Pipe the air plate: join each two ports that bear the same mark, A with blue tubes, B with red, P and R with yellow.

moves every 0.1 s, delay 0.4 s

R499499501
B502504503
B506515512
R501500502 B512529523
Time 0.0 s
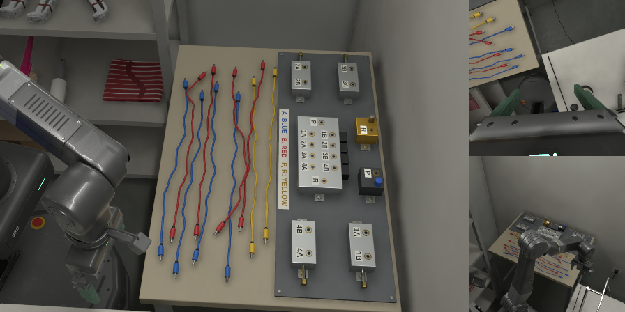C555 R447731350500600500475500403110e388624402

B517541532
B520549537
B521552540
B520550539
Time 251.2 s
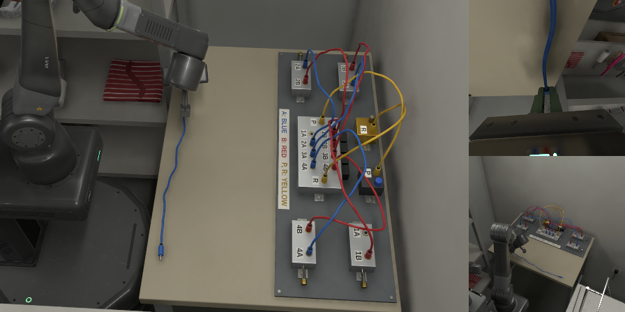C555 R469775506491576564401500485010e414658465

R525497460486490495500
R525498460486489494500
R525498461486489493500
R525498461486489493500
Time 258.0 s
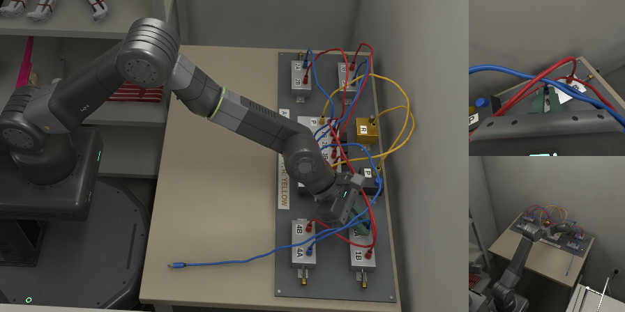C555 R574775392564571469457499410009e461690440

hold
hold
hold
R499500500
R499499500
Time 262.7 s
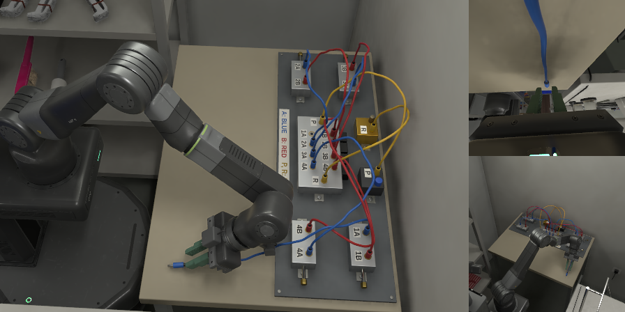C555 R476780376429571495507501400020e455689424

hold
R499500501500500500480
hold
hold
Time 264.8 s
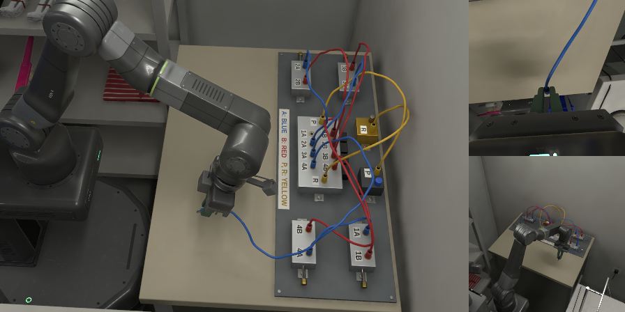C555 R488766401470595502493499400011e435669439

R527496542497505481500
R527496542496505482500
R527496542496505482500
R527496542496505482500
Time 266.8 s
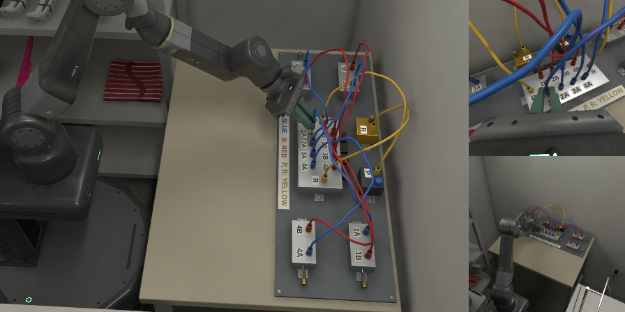C555 R549771461565571473462500408011e441672469

hold
R499499499
hold
R499499499
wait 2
R499502499
R499505499
R499506499
R499505500
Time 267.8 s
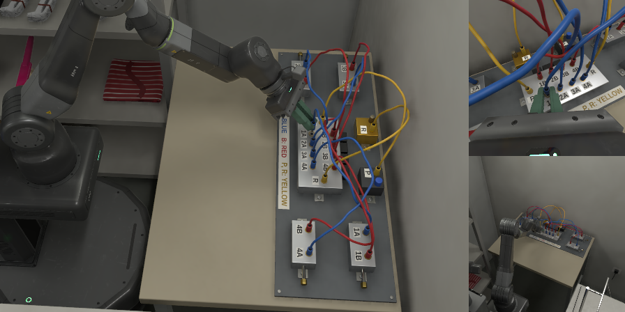C555 R549771460565571473461500408011e441672469

R499506500
R499506500
hold
R499503499
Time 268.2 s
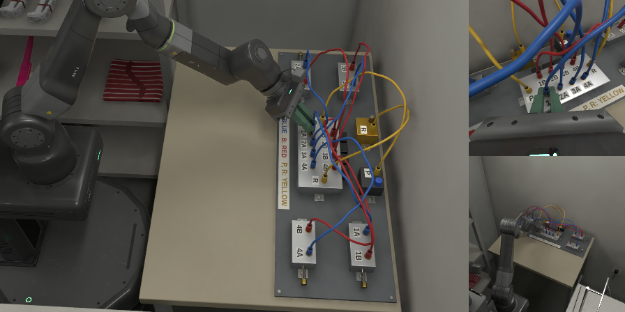C555 R549773460565571472461500408011e442673468

hold
hold
R499508500500500501500
R499514500501500502500
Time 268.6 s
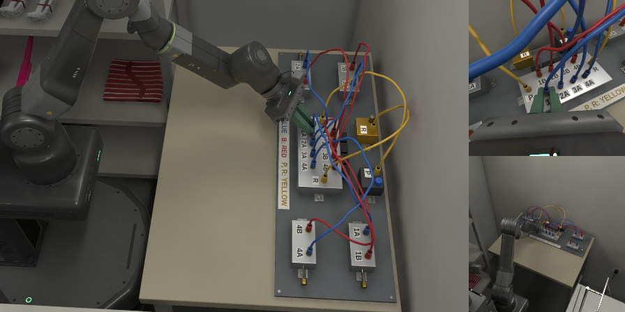C555 R549774460565570472461500408011e443673468

R498516500501500503500
R498518500501500504500
R498518500502500504500
R498520500502500505500
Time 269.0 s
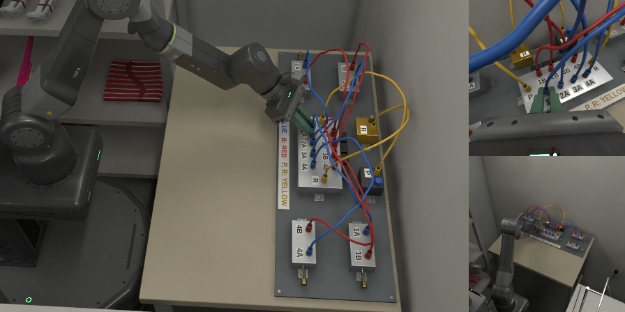C555 R549775460566570472461500408011e444674468

hold
hold
R498509500500500502500
R499500499499500500500
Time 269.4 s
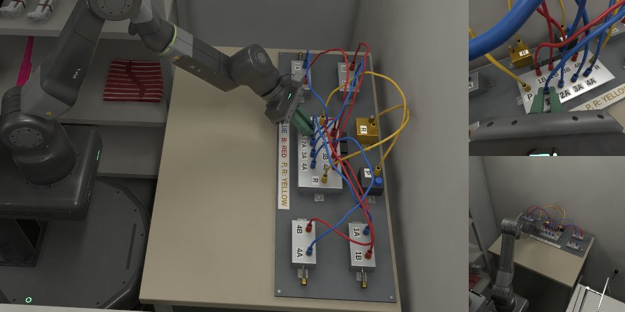C555 R549776460565571473461500408011e445674468

R499498499
hold
R499497500
hold
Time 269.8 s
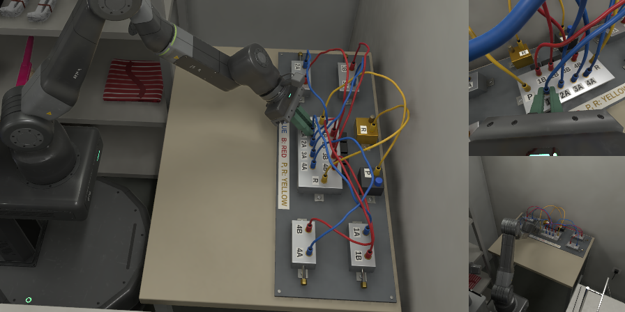C555 R549776460565571472461500408011e445674468

hold
R499499500500500499500
R499501500500500499510
hold
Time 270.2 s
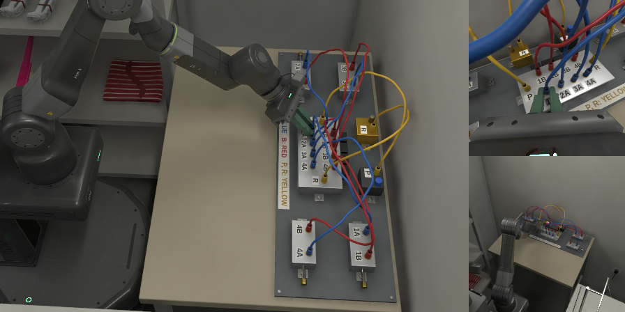C555 R549776460565571472461499408011e444674468

hold
hold
hold
hold
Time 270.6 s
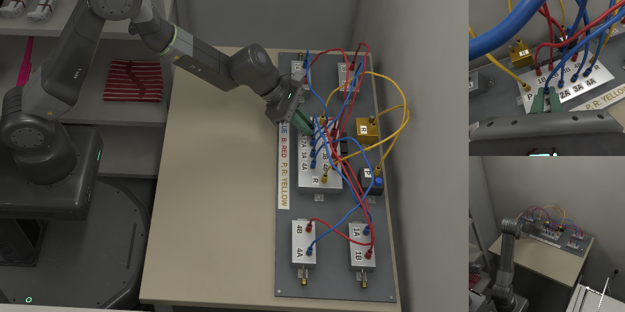C555 R549776460565570472461500408011e444674468

R498498500
R495492501
R490485504
R481475508500500499500
R471469511499499498500
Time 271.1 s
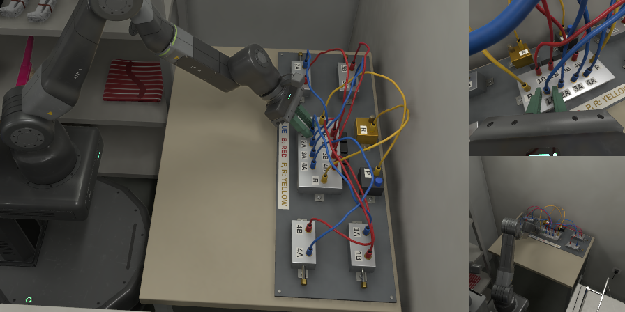C555 R549776460565571472461500408021e445674468

R462468510498498497500
R458471505498497496500
R458471495499497495500
R460470486499497495500
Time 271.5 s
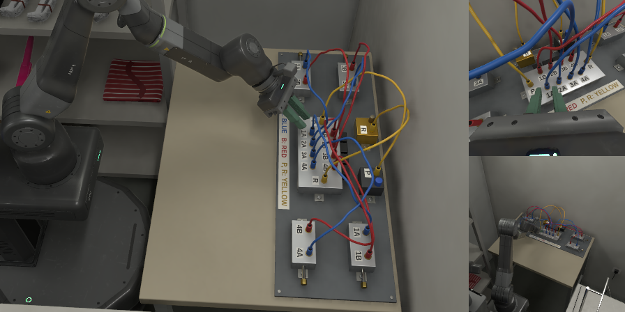C555 R543768463566570472462500408021e438670469

R463470481499496496500
R466473481499497496500
R475480485
R485487491
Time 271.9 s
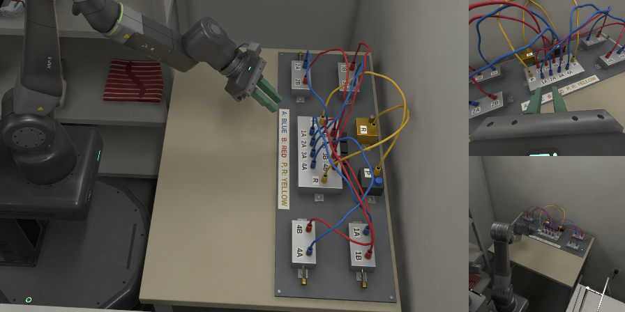C555 R525755463572564474466500406021e418660465

R494494495500500500500
hold
hold
hold
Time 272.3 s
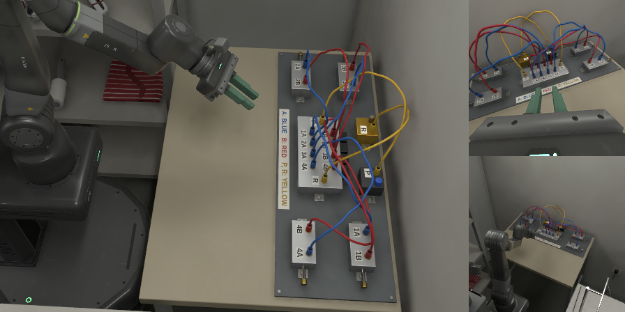C555 R512744456576561476469500405021e399654459

hold
hold
hold
R500500500
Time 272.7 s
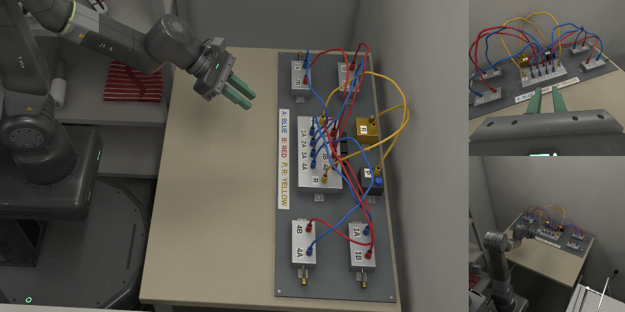C555 R511744455576561476469500405021e396654459

hold
hold
R499500500
hold
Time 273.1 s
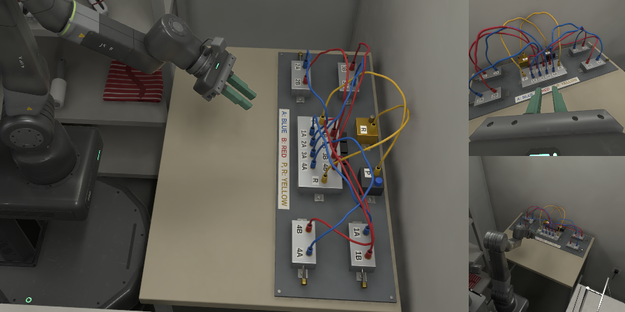C555 R512744455576561476469500405021e396654459

hold
hold
hold
hold
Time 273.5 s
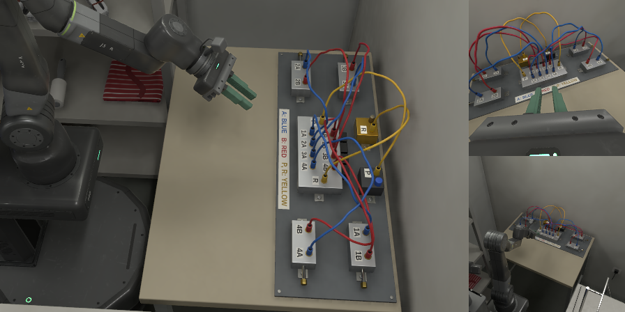C555 R512744455576561476469500405021e396654459

done
